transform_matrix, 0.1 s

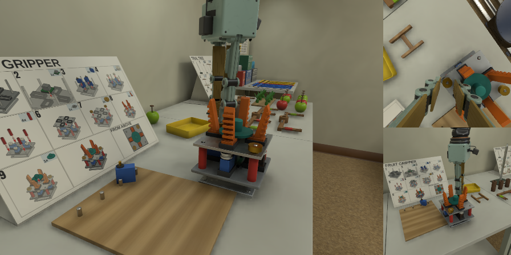R 700 -426 147, 0 0 -100, -34 94 0, 34. Base. Camera 758 120 278, 3 -95 -31, -100 -3 2
matrix: -0.941 -0.339 0.003 0.700 -0.339 0.941 -0.001 -0.426 -0.003 -0.002 -1.000 0.147; gripper: 0.034
base: 0.000 0.000 0.000

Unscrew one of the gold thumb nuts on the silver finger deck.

matrix: -0.941 -0.340 0.003 0.699 -0.340 0.941 -0.001 -0.425 -0.003 -0.002 -1.000 0.134
